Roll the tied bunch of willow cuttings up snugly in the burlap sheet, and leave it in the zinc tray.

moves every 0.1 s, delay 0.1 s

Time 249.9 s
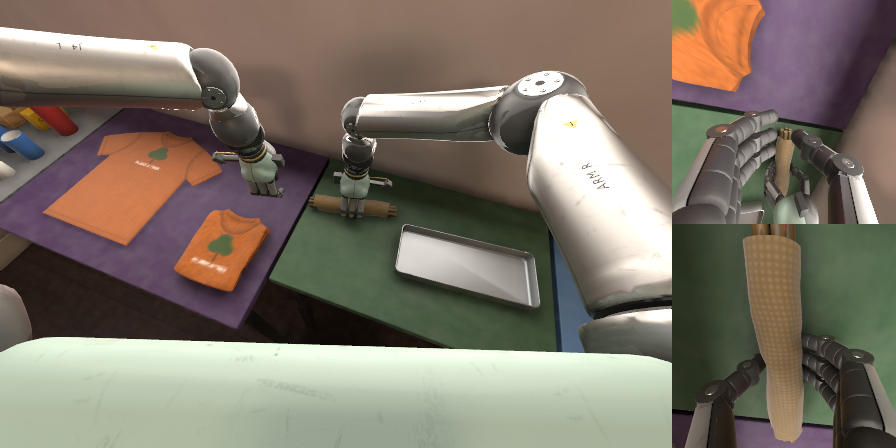C559 R515655360500600500488500401036t500471646i523526647m500525647r477526647e567549319 L463622356504596528512472595015t500517645i523484647m500484647r477484647e398526306

Rt500518494i500492498m500491497r500491497
Rt500523492i500488497m500488496r500488496
hold
Ri500489497r500488497
hold
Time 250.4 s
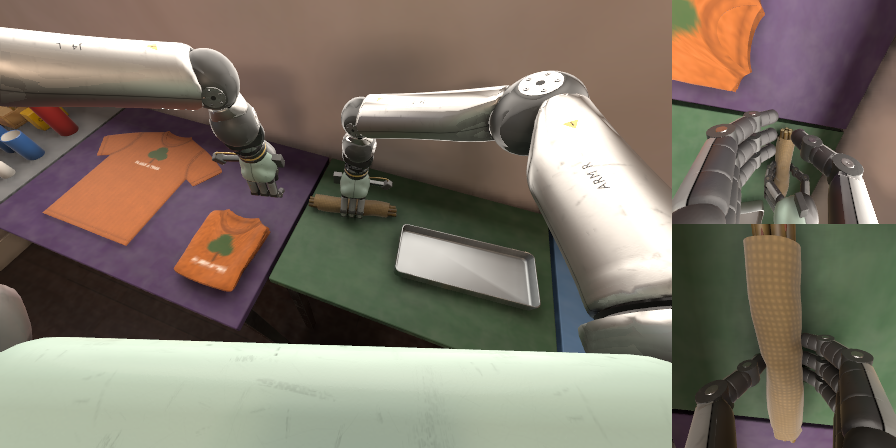C559 R515655360500600500488500401035t500472645i523525647m500525647r477525646e567549319 L463622356504596528512472595015t500517645i523484647m500484647r477484647e398526306

hold
hold
hold
hold
R501484499500501500500
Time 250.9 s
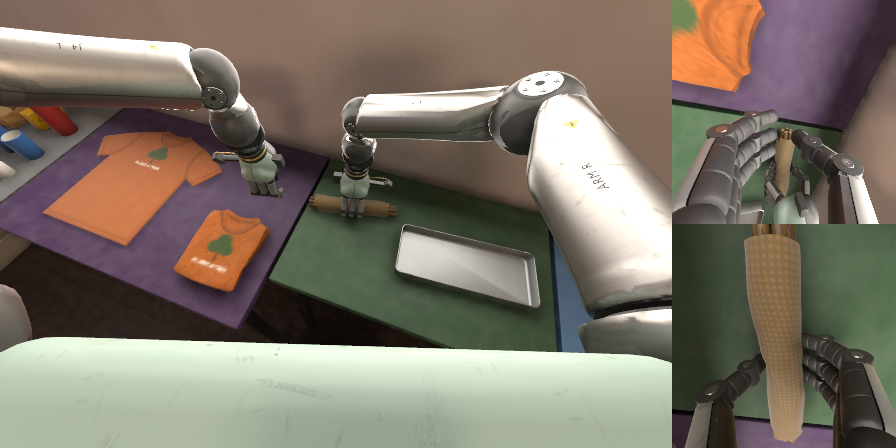C559 R515655360500600500488500401036t500472645i523526647m500526647r477525647e567549319 L463622356504596528512472595015t500517645i523484647m500484647r477484647e398526306

R502468498500502500500
R508457496500502500500
R516458491500503500500
R529468486500503500500e534477493
R541482481499503500500
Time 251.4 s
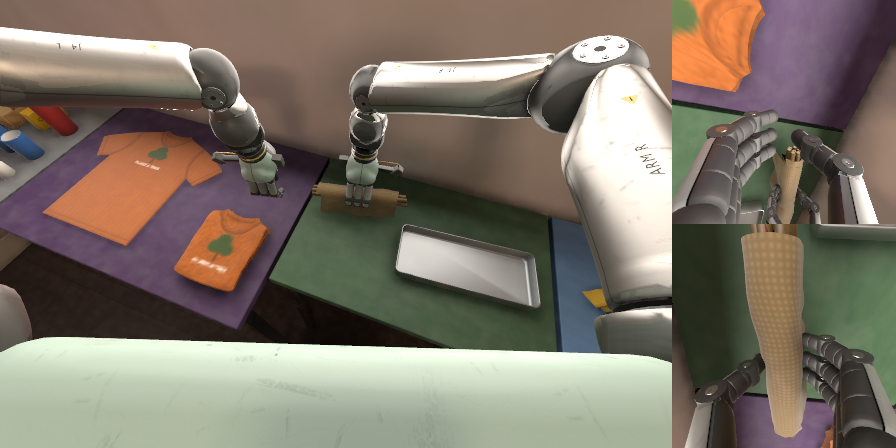C559 R520638358500600501484501401036t500472645i523526647m500526647r477526647e574539318 L463622356504596528512472595015t500517645i523484647m500484647r477484647e398526306

R546492479499503500500
R546497479500502500500
R547498478500502500500
R546498479500502500500
R546499479500502500500e538497478
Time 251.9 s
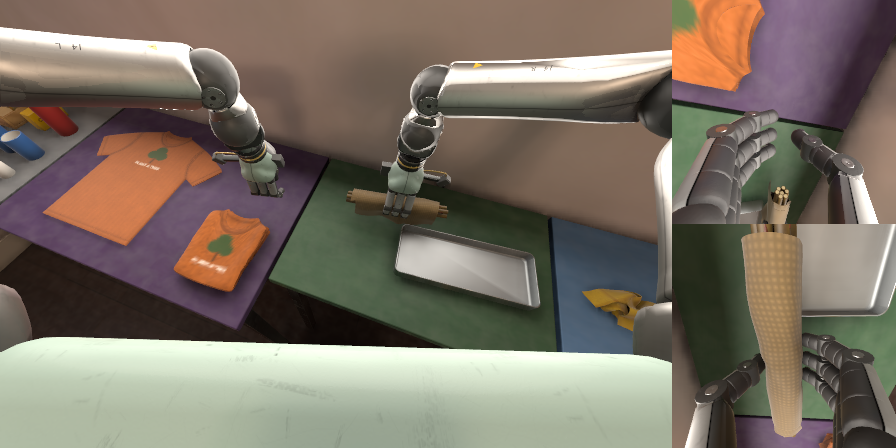C559 R545635347500600500480500402036t500472645i523526647m500526647r477526647e599535310 L463622356504596528512472595015t500517645i523484647m500484647r477484647e398526306

R547499478499503500500
R546499478499503500500
R546499478500502500500
R546499478500502500500
R545498479499503499500
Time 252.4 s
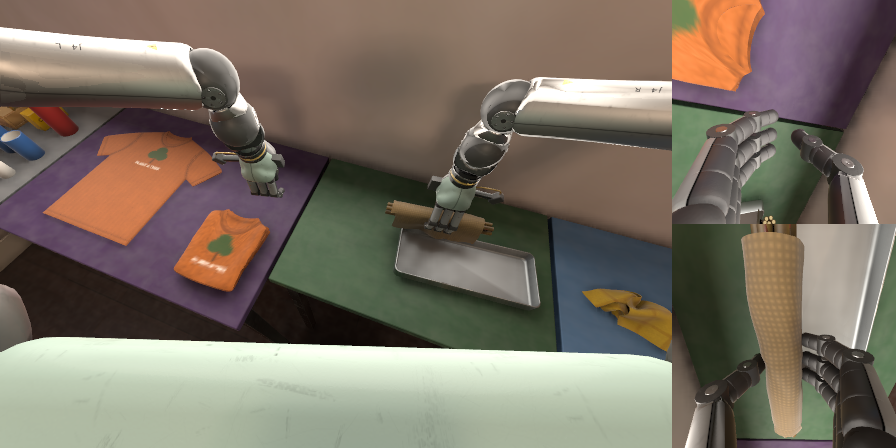C559 R570635335499600500475500403036t500472645i523526647m500526647r477526647e621534294 L463622356503596528512472595015t500517645i523484647m500484647r477484647e398526306

R545500479499503499500e528503467
R542505480500503500500e524503467
R531512485
R517516491
R507511497
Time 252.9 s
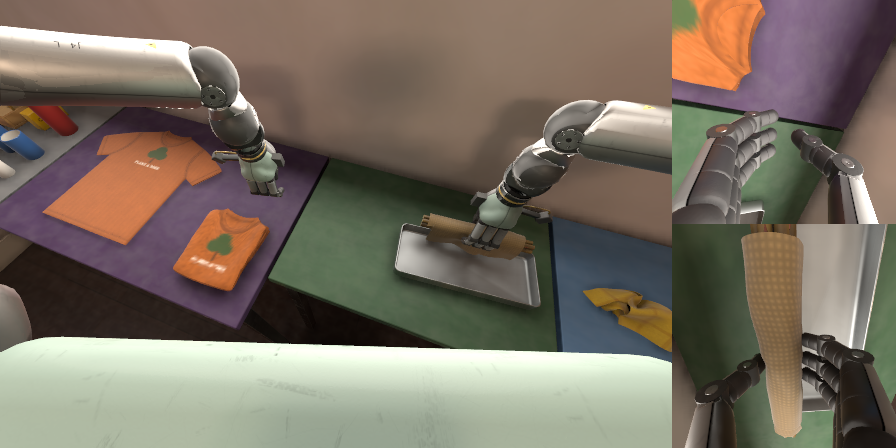C559 R591638327499600500471500404036t500472645i523526647m500526647r477526647e635536277 L463621356503596528512472595015t500517645i523484647m500484647r477484647e398526307

hold
R499499499500500499500
hold
hold
hold
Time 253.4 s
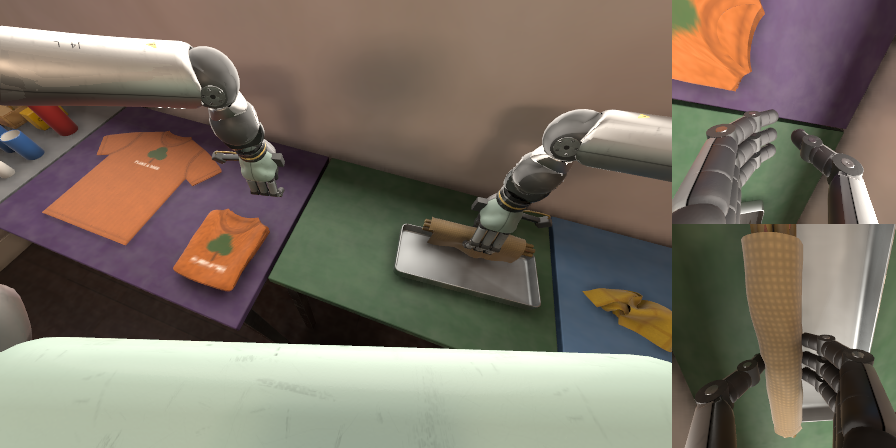C559 R592641326500600500471500404036t500472645i523526647m500526647r477526647e636538276 L463621356503596528512472595015t500517645i523484647m500484647r477484647e398526306

hold
R499498499
hold
hold
hold
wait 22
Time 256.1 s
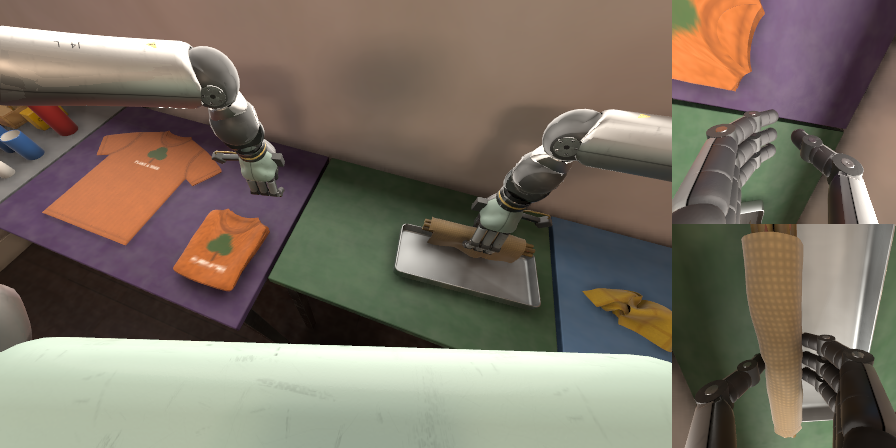C559 R592641326500600500471500404036t500472645i523526647m500526647r477526647e636538276 L463621356503596528512472595015t500517645i523484647m500484647r477484647e398526306

hold
hold
hold
hold
hold
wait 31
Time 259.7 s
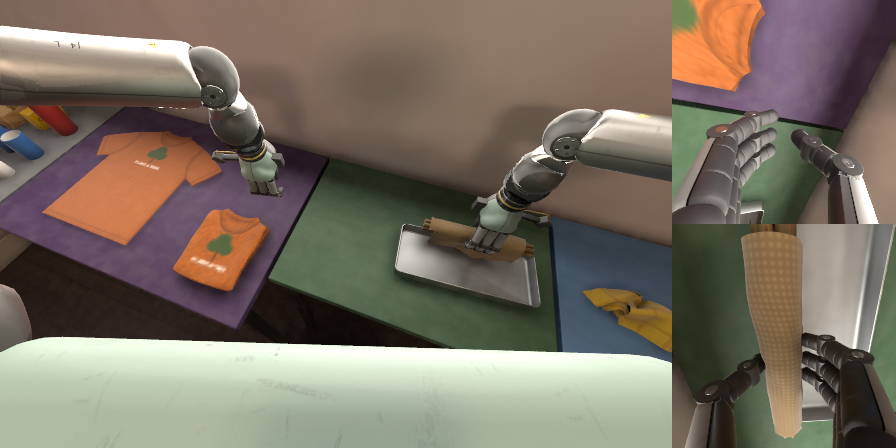C559 R592641326500600500471500404036t500472645i523526647m500526647r477526647e636538276 L463621356503596528512472595015t500517645i523484647m500484647r477484647e398526306

hold
hold
hold
hold
hold
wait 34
